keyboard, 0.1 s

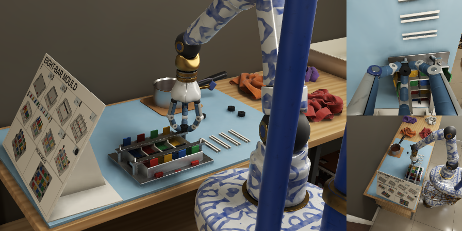R 57 626 1307, 1 100 1, -3 1 -100, 20, tips 0 -16 146, 16 10 145, -17 10 146. Base. Camera 701, 2 41 91, 100 -4 0

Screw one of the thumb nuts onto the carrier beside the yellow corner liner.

> d1 e12 x15
